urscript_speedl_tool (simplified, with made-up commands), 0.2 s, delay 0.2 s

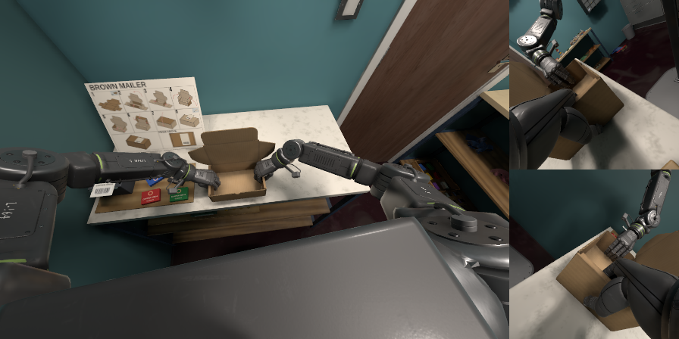R 34 637 320, -8 100 -2, -97 -9 -21, 3, tips 13 29 104, 18 45 106, 8 45 105, -11 44 102, -23 44 92. L -175 653 289, 9 100 -1, -100 9 -2, 3, tips 13 -34 103, 16 -50 105, 3 -50 104, -11 -48 102, -23 -48 92. Base. Camera 668, 0 86 50, 100 0 0

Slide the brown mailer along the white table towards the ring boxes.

right: speedl(in_tool([0.000, -0.003, 0.000, 0.00, 0.00, 0.00]), a=5)
right: rq_move(255)
right: set_thumb([0.000, 0.000, 0.000])
right: set_index([0.000, 0.000, 0.000])
right: set_middle([0.000, 0.000, 0.000])
right: set_ring([0.000, 0.000, 0.000])
right: set_little([0.000, 0.000, 0.000])
left: speedl(in_tool([-0.001, -0.003, 0.000, 0.00, 0.00, 0.00]), a=5)
left: rq_move(255)
left: set_thumb([0.000, 0.000, 0.000])
left: set_index([0.000, 0.000, 0.000])
left: set_middle([0.000, 0.000, 0.000])
left: set_ring([0.000, 0.000, 0.000])
left: set_little([0.000, 0.000, 0.000])
set_base([0.000, -0.002, 0.00])
